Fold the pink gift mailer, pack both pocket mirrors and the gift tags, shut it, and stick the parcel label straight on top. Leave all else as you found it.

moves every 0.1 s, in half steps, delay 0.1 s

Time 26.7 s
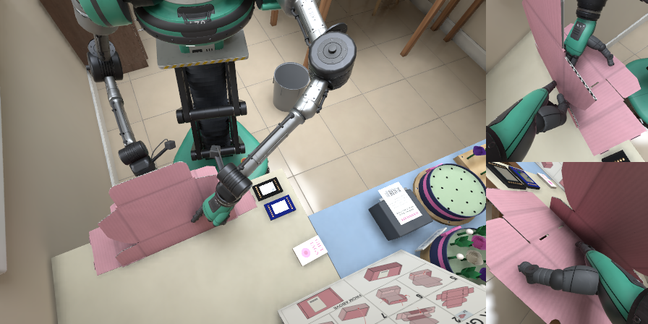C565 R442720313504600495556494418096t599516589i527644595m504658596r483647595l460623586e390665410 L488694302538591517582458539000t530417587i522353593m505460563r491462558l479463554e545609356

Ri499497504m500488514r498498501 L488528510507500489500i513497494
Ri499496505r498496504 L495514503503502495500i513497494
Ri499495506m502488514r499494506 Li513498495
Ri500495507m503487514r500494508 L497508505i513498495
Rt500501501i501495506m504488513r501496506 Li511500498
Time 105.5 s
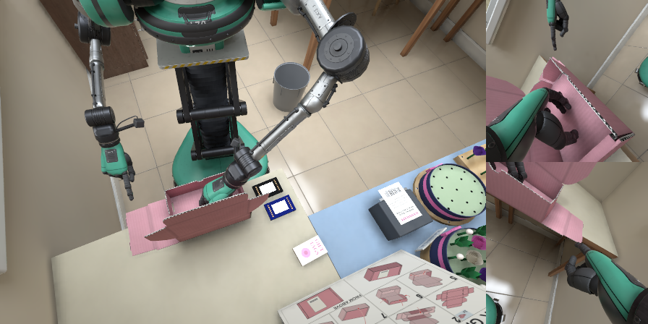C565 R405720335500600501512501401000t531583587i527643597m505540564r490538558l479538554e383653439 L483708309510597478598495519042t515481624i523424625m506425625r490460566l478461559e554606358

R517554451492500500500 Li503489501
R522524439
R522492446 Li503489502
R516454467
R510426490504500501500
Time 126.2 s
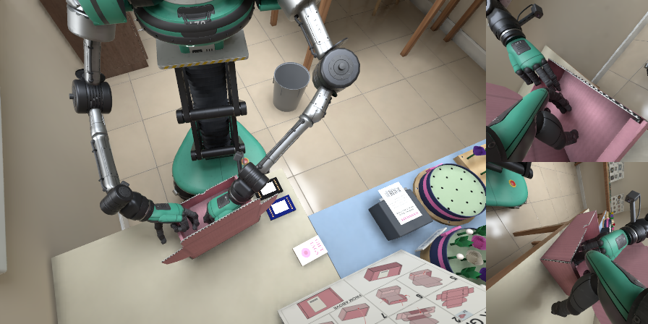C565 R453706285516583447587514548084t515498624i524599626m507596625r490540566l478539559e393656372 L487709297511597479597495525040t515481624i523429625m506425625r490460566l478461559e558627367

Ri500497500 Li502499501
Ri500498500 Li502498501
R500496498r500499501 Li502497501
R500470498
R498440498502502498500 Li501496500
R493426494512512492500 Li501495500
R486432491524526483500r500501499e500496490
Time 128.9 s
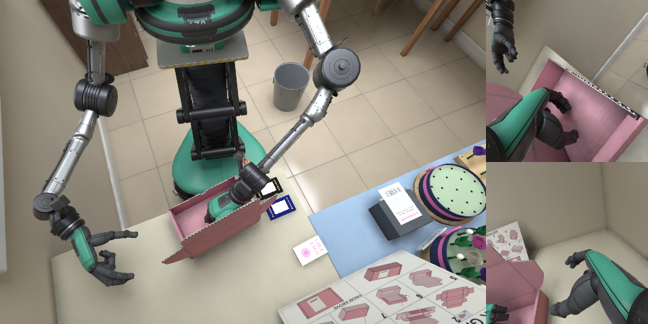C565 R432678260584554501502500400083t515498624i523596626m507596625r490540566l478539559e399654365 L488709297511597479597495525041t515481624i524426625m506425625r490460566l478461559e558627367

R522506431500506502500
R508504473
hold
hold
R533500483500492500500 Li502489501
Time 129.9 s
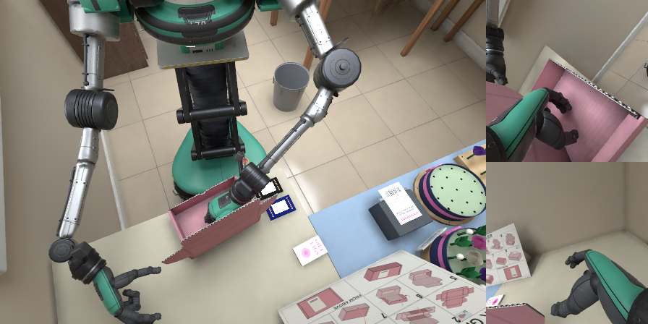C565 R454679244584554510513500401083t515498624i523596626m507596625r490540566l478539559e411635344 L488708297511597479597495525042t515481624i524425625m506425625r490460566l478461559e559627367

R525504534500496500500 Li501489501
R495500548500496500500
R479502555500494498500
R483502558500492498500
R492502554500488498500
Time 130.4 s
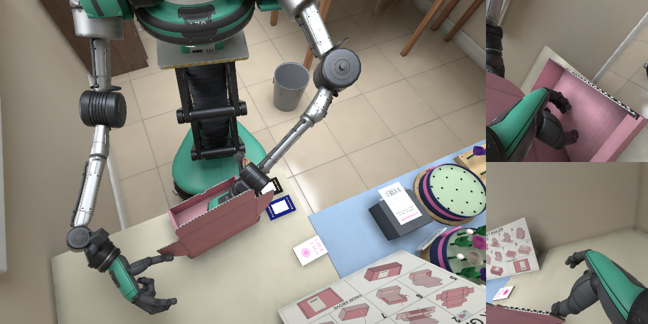C565 R455679257583554514517500401082t515499625i523596626m507596625r490540566l478539559e408650357 L488708297511597479597495525044t515481624i525420626m506425625r490460566l478461559e558627367

R505502550500486500500t501498500
R519502543502486500500t501496499 Li500497501
R531504538502486500500t501492499 Li500499501
R541504530502486498500t501489498e503506507 Li499500501
R548506523500486498500t501486498e500500498 Li499501500
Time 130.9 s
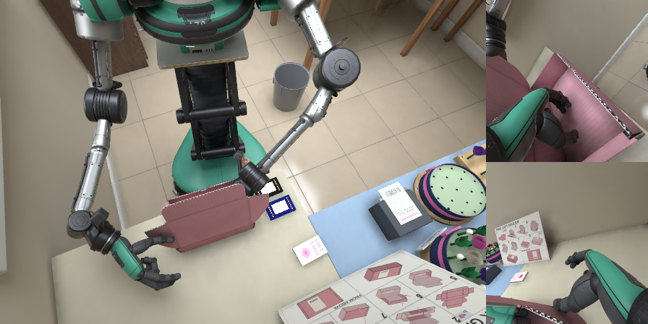C565 R458679267581555522527500404075t514506625i523596626m507596625r490540566l478539559e407654362 L487708298510597479597495525045t515481624i526419626m506425625r490460566l478461559e559627368

R550506513500486500500t501485498e505492489 Li498502500
R552506506500486500500t501485498e508486481 Li498503500
R552506497502490500500t501484497e512482476 Li498504500
R549506491502492500500t501485497e518482473 Li498505500
R547504482e527478471 Li499505500
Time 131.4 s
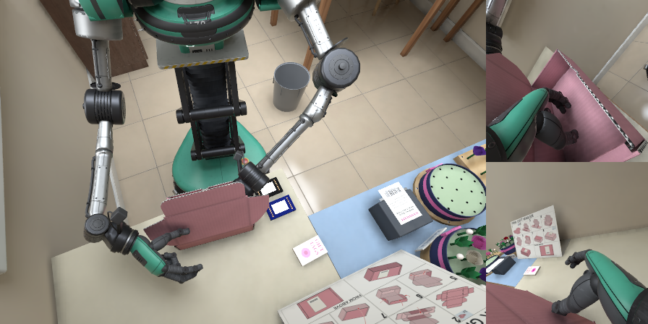C565 R470679269578554532538500407084t515497624i523596626m507596625r490540566l478539559e409650357 L487708298510597479597495525044t515481624i524420626m506425625r490460566l478461559e558627368

R543502475500498500500 Li499506500
R534500469
R526502467t501498499 Li499506500
R520502466t500501500 Li500506499
R515500471t499507502 Li500507499
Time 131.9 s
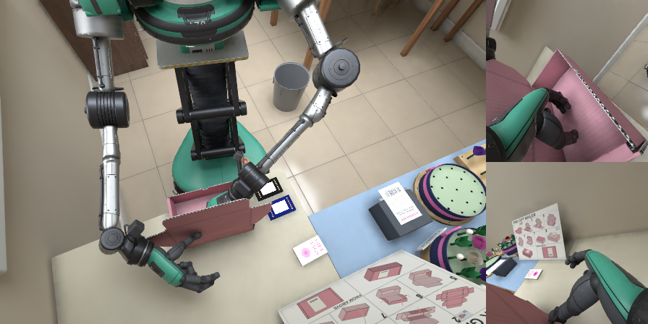C565 R479679263577554534540500408093t516488622i523596626m507596625r490540566l478539559e417640348 L487708297510597479597495525043t515481624i523422626m506425625r490460566l478461559e558627367

R510500482t499508502
Li500506500
Rt500504501
Rt500502500
R495500503t500503500i500498500m500497500 L503506503t500503500i501498501m500497500
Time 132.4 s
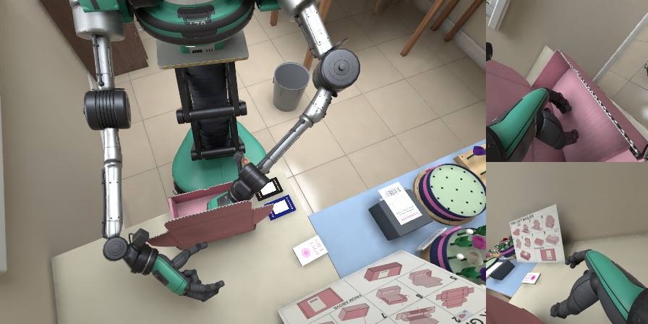C565 R480679260577554534540500408084t515497625i523596626m507596625r490540566l478539559e419637346 L487709297511597479597495525040t515481624i523428625m506425625r490460566l478461559e558627367

R477500521t500508500i500493500m500492500 L503482507t500509500i502490501m500492500
R455502545t500512500i500489500m500488500 L499452512t500514500i502482500m500487500
R434502555500502500500t500511500i500490500m500488500 L495426515500496502500t500517500i501478499m500484500
R421498550500504498500t500511500i500490500m500488500 L501420521502488509500t500513500m500487500e541462509
R410498525500508498500t500510500i500489500m500488500 L519434525505472522500i499493500
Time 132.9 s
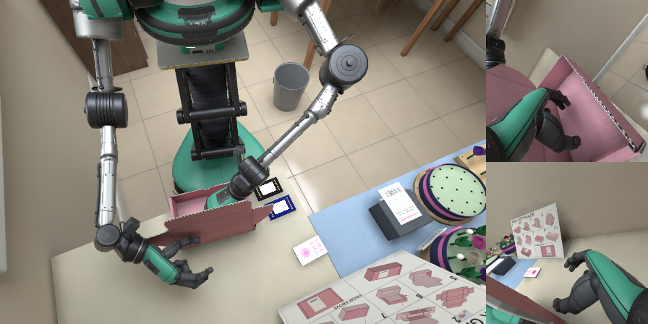C565 R470679268577555532538500408058t515510625i523584626m507582625r490540566l478539559e407651358 L487698300511597479596495527075t515498625i525407625m507409625r490460566l478461559e565621369

R404500497500510498500t500510500i500489500m500495500 L537454529509454535500i499499500
R405502503500508500500t500508500i500495500m500495500 L546470531511444543500
R411504529t500503500i500496500m500497500 L548478531510442545500
R422504563500498500500t500499500m500499500 L548482533510442545500
R434504584498492500500t500506499i500494499m500496499r500500499l501500499 L547484535510442547500
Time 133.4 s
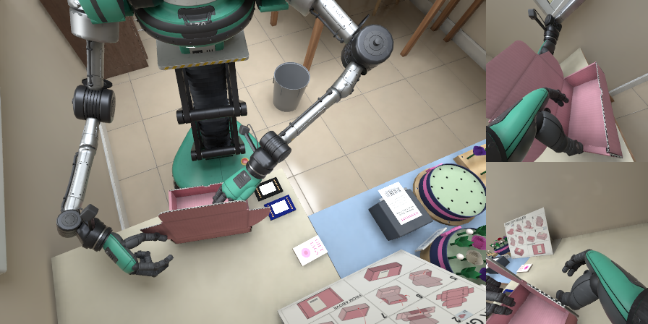C565 R446680272579555527532500405035t515522625i523572626m507572625r490540566l478539559e395655367 L496688307486598485573521565084t515503624i524404625m507404625r490460566l478461559e582623387

R460506585485478505500t500501500i500499500m500499500r500500501l501500500 L547484535510442547500
R486506571467462509500 L548486533510442545500
R511504550454452512500r500500501 L548486533510442545500
R526504532449450515500i500501500 L548488533508442545500
R534504522447450517500 L546488533508442545500
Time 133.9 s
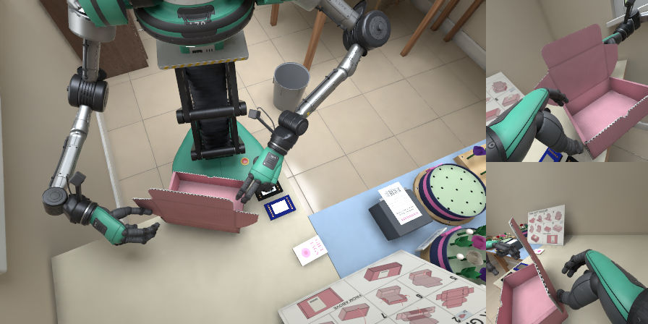C565 R441682291564570531561478424033t515523625i523571626m507571625r490540567l479539559e389657375 L508683317455585475513534593084t515503624i524404625m506404625r490460566l478461559e587633415

R534502520447450517500 L546488533510442545500
R535502518447450515500 L545486535510440545500
R535504518447450515500 L545486535508440545500
R534504520447450515500 L548488533508440545500
R534506520447450517500 L549490529510440545500
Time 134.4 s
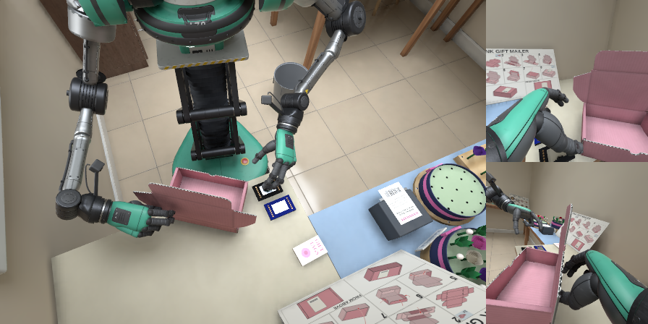C565 R449683295541590516589464473033t515523625i523571626m507571625r490540567l479539559e391656371 L519678325442566453453521586084t515503624i524404625m507404625r490460566l478461559e576645443

R534506520447452515500 L555492512509442541500e421542570
R532506522447452515500 L563496485508448537500
R532506522447452515500 L563502449505464524500
R532508520447450517500 L559508421502480511500
R537510517449450517500 L556510406502488502500
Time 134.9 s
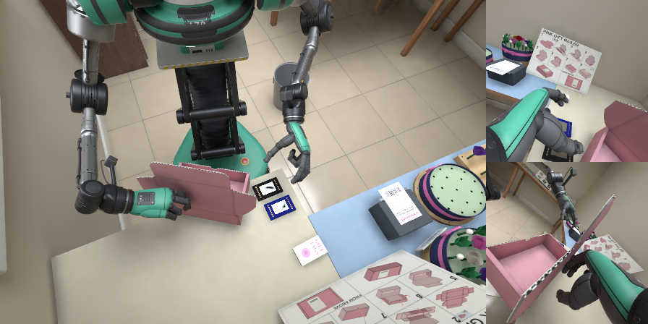C565 R457685299527595486593478530033t515523625i523571626m507571625r490540567l479539559e391655371 L534677317447554434422500563084t515503624i524404625m506404625r490460566l478461559e564654446

R538514513449452515500 L554510406500492500500e511514414
R544530496460462512500 L537506435500494498500
R546548476474476506500 L516502473
R534568475487488503500
R515580487 L500502502500500500500
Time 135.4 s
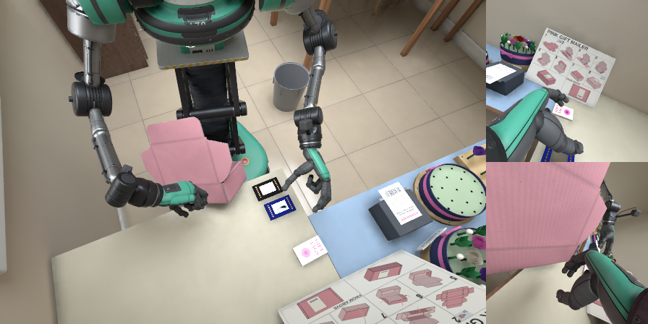C565 R468695296526590465580500560033t515523625i523571626m507571625r490540567l479539559e397655367 L542678304450554432420500559084t515503624i524404625m506404625r490460566l478461559e565656434

R502578498
R500564502500502498500
R500548500
R500536500
R500520500
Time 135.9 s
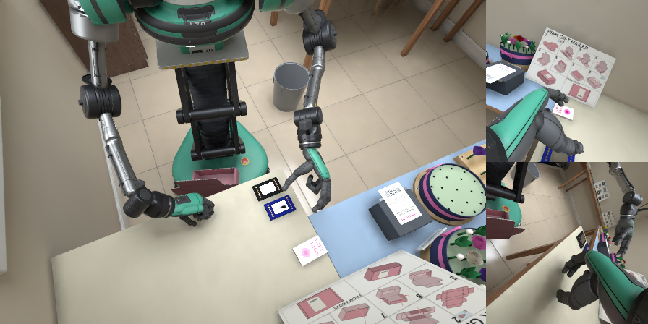C565 R468710296526590465580500559033t515523625i523571625m507571625r490540567l479539559e400657368 L542678304450554432420500559084t515503624i524404625m506404625r490460566l478461559e565656434

R498514500
hold
Ri502502501
hold
Ri502503501
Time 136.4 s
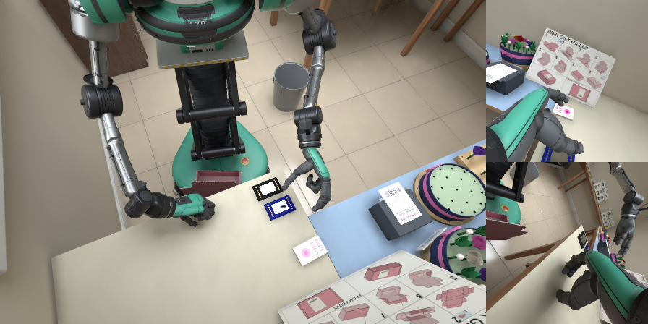C565 R468710296527590465580499560032t515523625i523569625m507571625r490540567l479539559e400657368 L542678304450554432420500559084t515503624i524404625m506404625r490460566l478461559e565656434

hold
L501500496
Ri502504501
L501502496
hold
Ri502504501
R498500500t500496500i502509501m500504500
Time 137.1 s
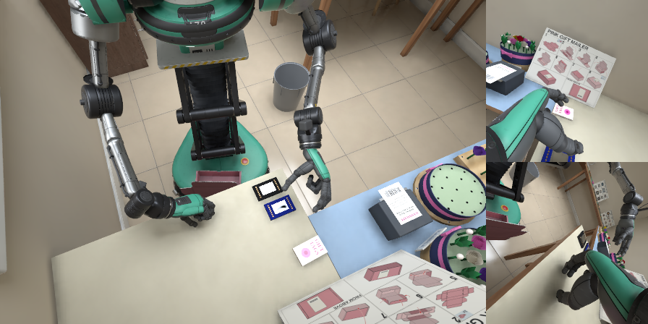C565 R468710296527590465580499559033t515523625i523570625m507571625r490540567l479539559e400657368 L543678304450554432420500560084t515503624i524404625m506404625r490460566l478461559e565656434

R498470500t500493500i502513501m500507500
R501438506502506502500i502513501
R500420516504518501500i500503500
R503432533510536500500i498497500 L500498502
R506460548516556500500i498495499
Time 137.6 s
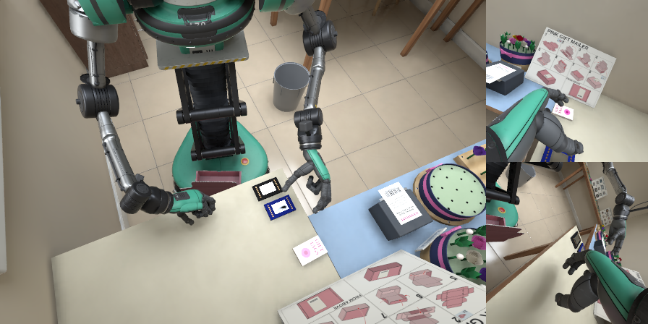C565 R468698298523591465585499552049t515516625i525582626m507578625r490540567l479539559e395657372 L543678303450554432420500560084t515503624i524404625m506404625r490460566l478461559e565656434

R508484557520568500500
R507496561522574501500
R507500559523574499500e506530583
R507502559523574499500e522530585
R509502559522574501500e533526583
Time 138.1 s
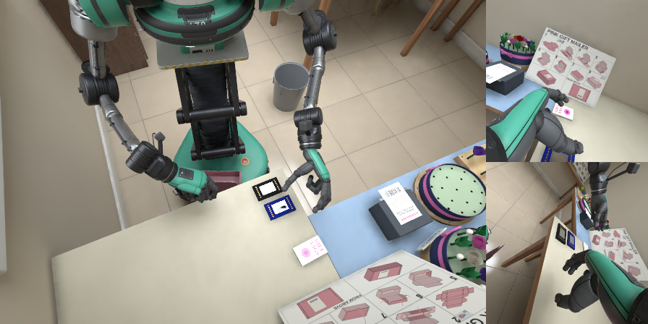C565 R469695315502597476599495486047t515516625i524578625m507578625r490540567l479539559e394665392 L542678303450554432420500560084t515503624i524404625m506404625r490460566l478461559e565656434

R507500559520574500500e543522583
R505502559520574500500e551518583
R503504558522576501500e537510564
R505504559524576501500e516502538
R505506559524574501500e504500519
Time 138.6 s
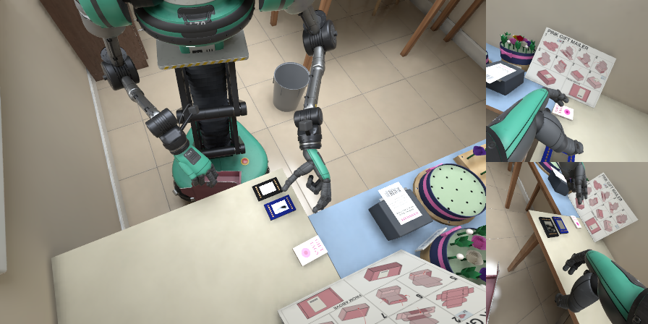C565 R470696331492600498568503427047t515516625i524578625m507578625r490540567l479539559e402668409 L543678304450554432420500560084t515503624i524404625m507404625r490460566l478461559e565656434

R505512559522574501500e502500511
R503522558522574501500e503500507
R503540558522570501500e508500510
R502566554520564502500e509500514
R503590542516552502500e497500505
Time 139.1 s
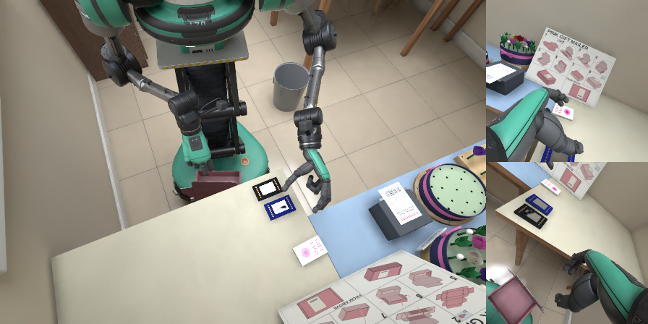C565 R470702345497598518517518403047t515516625i524578625m507578625r490540567l479539559e403668413 L542678303450554432420500560084t515503624i524404625m506404625r490460566l478461559e565656434

R501606523510530500500e491498496
R500614508504512501500e493498496
R500616502
R502616500
R502616498
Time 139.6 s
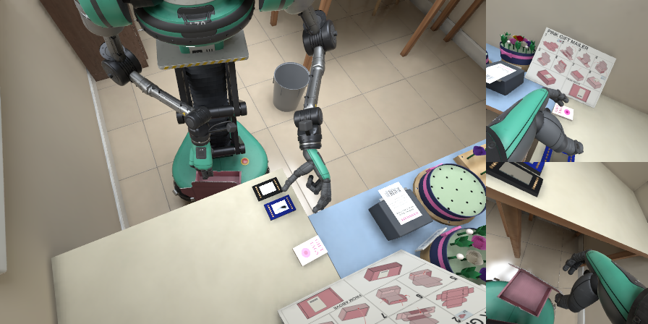C565 R470730350500597524498524403047t515516625i524578625m507578625r490540567l479539559e403668413 L542678303450554432420500559084t515503624i524404625m506404625r490460566l478461559e565656434

R502616500e507504469
R500616500e509504459
R497598497
R500554498500500498500
hold
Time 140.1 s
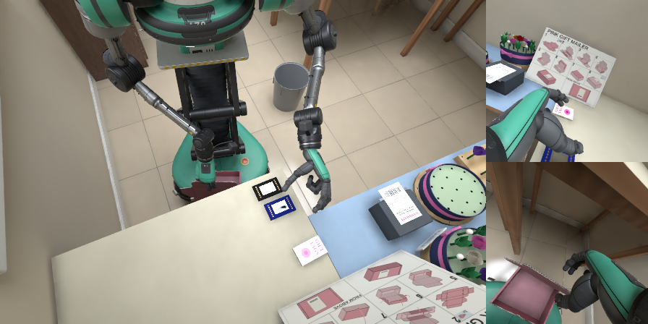C565 R470758350500597525498525403047t515516625i524578625m507578625r490540567l479539559e407669406 L542678303450554432420500559084t515503624i524404625m506404625r490460566l478461559e565656434

hold
hold
hold
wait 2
R502498502
hold
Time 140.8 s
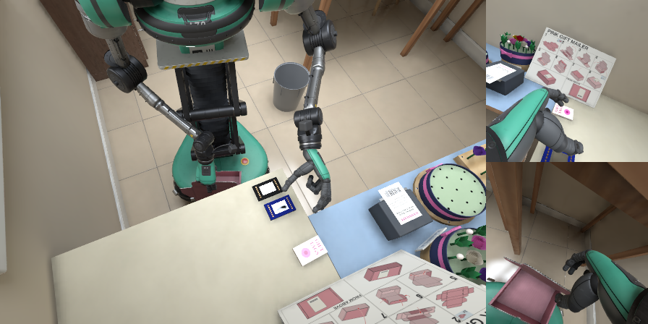C565 R471758350500597524498524403047t515516625i524578625m507578625r490540567l479539559e407669406 L542678303450554432420500559084t515503624i524404625m506404625r490460566l478461559e565656434

hold
R500500500
hold
Re488498481
Re476496460
Re471492446
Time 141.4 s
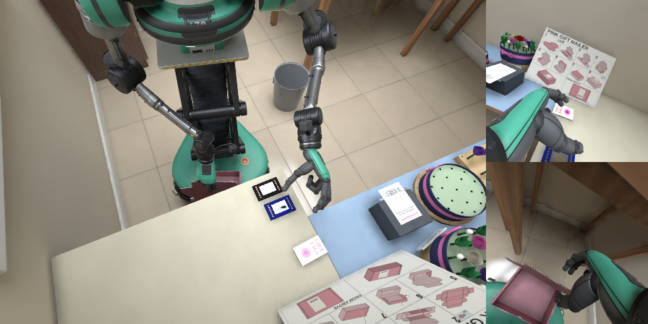C565 R471758350500597524498524403047t515516625i524578625m507578625r490540567l479539559e405669403 L543678304450554432420500559084t515503624i524404625m506404625r490460566l478461559e565656434

R500500500e472490442
Re476486441
R500500502e480484442
R500502502e486484446
R498518502e500492463
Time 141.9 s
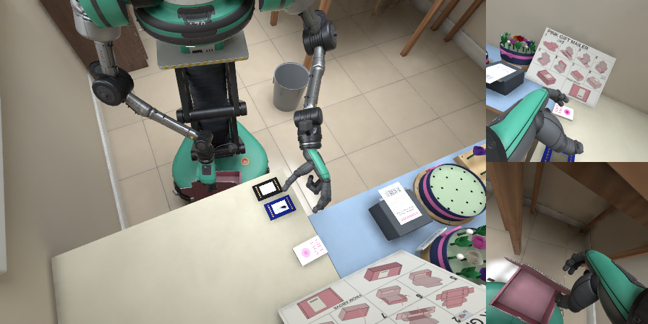C565 R471759350500597524498524403047t515516625i524578625m507578625r490540567l479539559e399665388 L542678303450554432420500559084t515503624i524404625m506404625r490460566l478461559e565656434

R500536502e517500487
R502548502e529504500
R502548502
R500542502
R500532502
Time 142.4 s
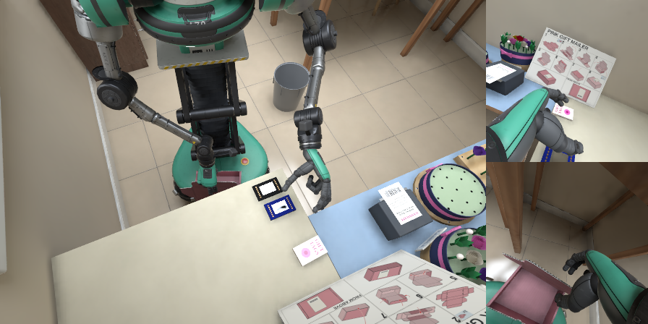C565 R471769350500597524498524403047t515516625i524578625m507578625r490540567l479539559e406666387 L543678303450554432420500559084t515503624i524404625m506404625r490460566l478461559e565656434

R502528502
R500524500e518500492
R500516500e511498488
Re504498493
hold
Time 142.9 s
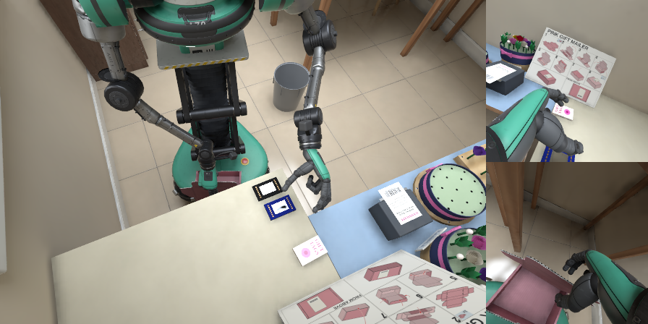C565 R471774351501597524498524403047t515516625i524578625m507578625r490540567l479539559e410666385 L542678303450554432420500559084t515503624i524404625m506404625r490460566l478461559e565656434

hold
Rt500505500i500496500m500495500
hold
Rt500505500i500495500m500495500
Rt500504500i500496500m500495500
Rt500504500i500496500m500495500
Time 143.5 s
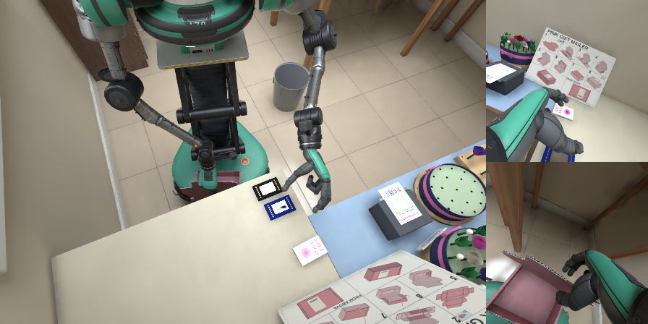C565 R471774351500597524498524403035t515521625i524572625m507571625r490540567l479539559e410666385 L542678303450554432420500560084t515503624i524404625m506404625r490460566l478461559e565656434

Rt500505500i500496500m500495500
Rt500505500i500496500m500495500
Rt500505500i500496500m500495500
Rt500505500i500496500m500494500
Rt500505500i500496500m500494500
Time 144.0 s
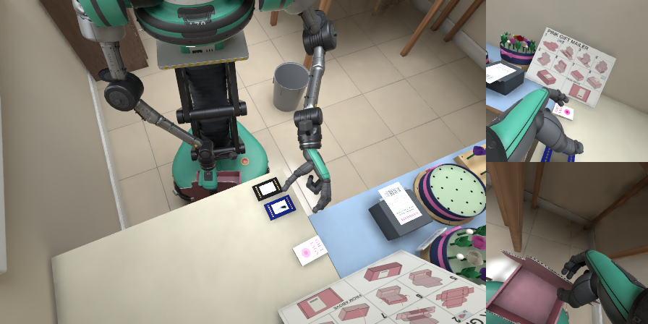C565 R471774351500597524498524403022t515528625i524566625m507564626r490540567l479539559e410666386 L542678303450554432420500560084t515503624i524404625m506404625r490460566l478461559e565656434

Rt499505500i500496500m500494500
Rt499505500i500496500m500494500
Rt500505500i500496500m500494500
Rt500506500i500495500m500494500
Rt500506499i500495500m500495499
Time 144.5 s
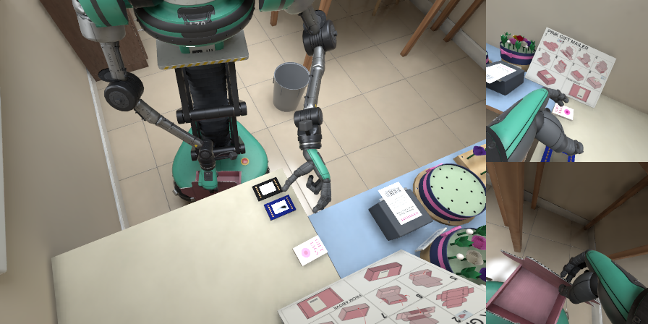C565 R471774351500597524498524403005t515536625i524559625m507554626r490540567l479539559e410666385 L542678303450554432420500560084t515503624i524404625m506404625r490460566l478461559e565656434

Ri500495500m500498499
Rt500500499i500495500
Ri500495500
Rt500504499i500499500m499497499r500500499
Rt501513496i499497498m499494497r500500498l500500498
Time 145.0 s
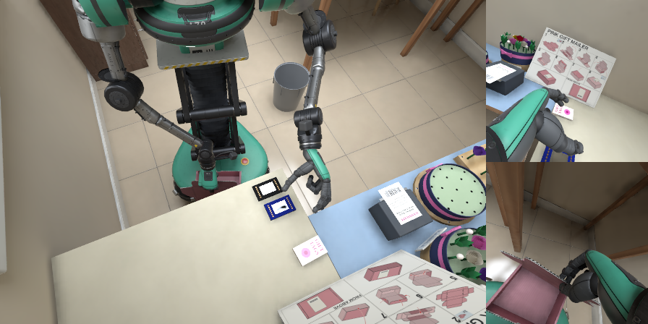C565 R471775351500597524498524403002t515536624i524553626m507553626r490540566l479539559e410666386 L542678303450554432420500560084t515503624i524404625m506404625r490460566l478461559e565656434

Rt502520493i498494497m499491496r500500497
Rt502521492i498492496m499490495r500500497l500500497
Rr500500497
Rr500500497l501500498
Rr500500497l501501498
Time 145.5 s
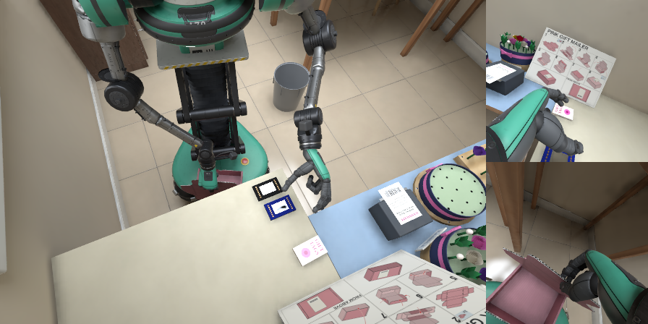C565 R471775351500597524498524403000t515539624i523553625m506552625r490540562l479540556e410666386 L542678303450554432420500560084t515503624i524404625m506404625r490460566l478461559e565656434

Rr500500497l500501498
hold
Rr500501497l500500498
hold
Rl500501498
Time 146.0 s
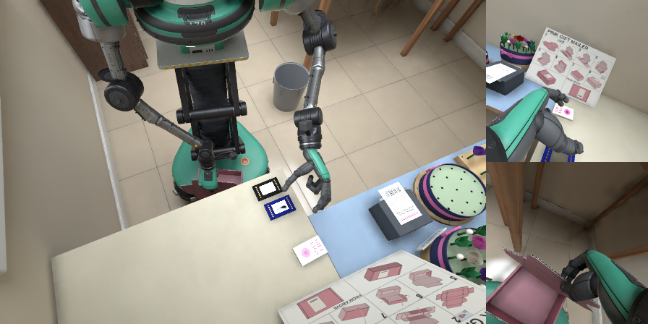C565 R471775351500597524498524403000t515539624i523553625m506552625r491541557l479540553e410666386 L542678303450554432420500560084t515503624i524404625m506404625r490460566l478461559e565656434

Rr499501499
hold
hold
Rr500501499l500500499
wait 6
R500484500
R500468498t501519493r500501500
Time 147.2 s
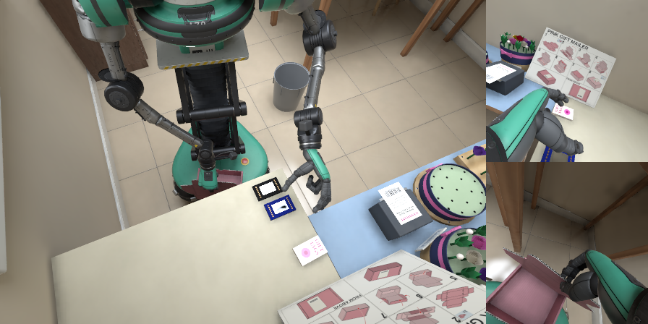C565 R471774351500597524498524403000t515539624i523553625m506552625r490542556l478541551e409666386 L543678303450554432420500560084t515503624i524404625m506404625r490460566l478461559e565656434

R500460498500498500500
R501458496500496500500
R500450490500490500500
R502440480502486500500
R503438476502482500500
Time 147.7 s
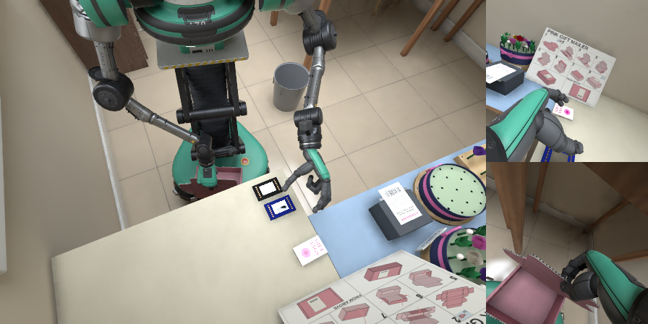C565 R471761348499597524504524403000t515539624i524553625m506552626r490543556l478541551e400664384 L542678303450554432420500560084t515503624i524404625m507404625r490460566l478461559e565656434

R505442477500482500500
R501462486
hold
R500498500502500500500
hold
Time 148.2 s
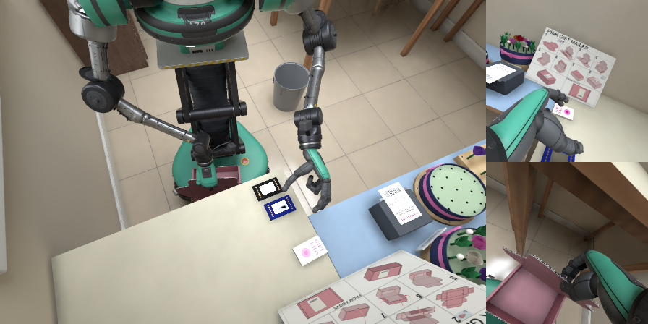C565 R471753345497597524512524404000t515539624i524553625m506552626r490543556l478541551e397662381 L542678303450554432420500560084t515503624i524404625m506404625r490460566l478461559e565656434

hold
R509492486500492500500
R517482471500484500500e507490471
R520474464500482500500
R516470467500484500500
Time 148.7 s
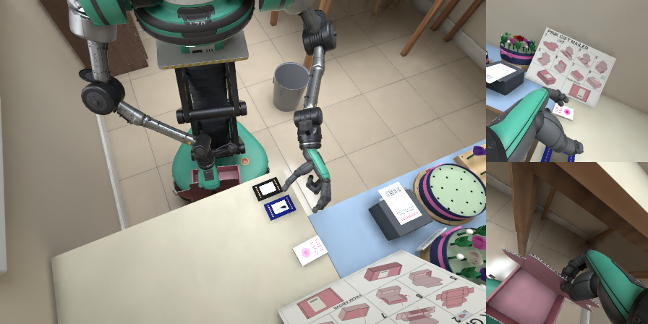C565 R475750340494597523521524405000t515539624i524553625m506552626r490543556l478541551e398661376 L542678303450554432420500559084t515503624i524404625m506404625r490460566l478461559e565656434

R509450471500486498500
R497428477500488500500
R487412483
R484408488502496500500t500518493e460472479
R482406490e460470479
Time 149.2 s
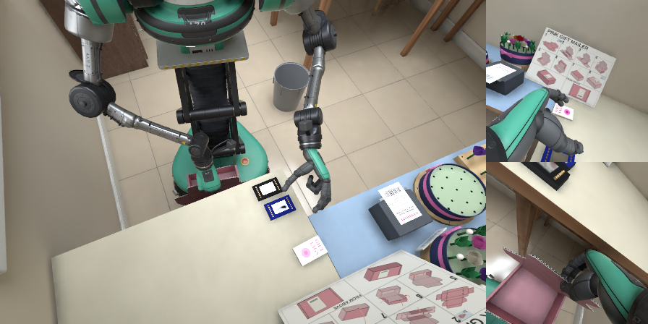C565 R473730334493597523528524407000t515539624i523553625m506552626r490543556l478541551e391655371 L542678303450554432420500560084t515503624i524404625m507404625r490460566l478461559e565656434

R482406490502498500500e463470481
R482406490502498500500e467472482
R482404490e469472483
R481404492502498500500e473472482
R484404490e480472481
